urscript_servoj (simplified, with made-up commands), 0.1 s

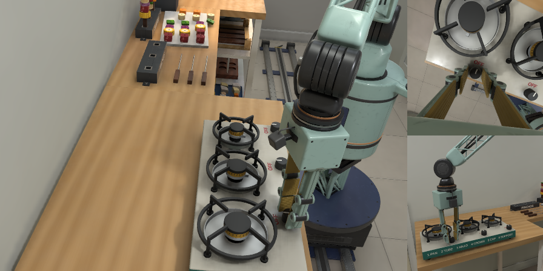R joints -24 43 85 0 52 52, 830 362 90, 1 0 -100, -46 -89 0, 40. Torso joints 28. Base. Camera 1414 718 743, -54 -61 -59, -78 62 7
servoj([-0.4256, 0.7515, 1.4762, -0.0018, 0.9085, 0.9051])
rq_move(198)
set_torso([0.028])
set_base([0.000, 0.000, 0.0000])

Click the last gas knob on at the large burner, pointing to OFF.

servoj([-0.4254, 0.7412, 1.4682, -0.0013, 0.9267, 0.9047])
rq_move(199)
set_base([0.000, 0.000, -0.0002])
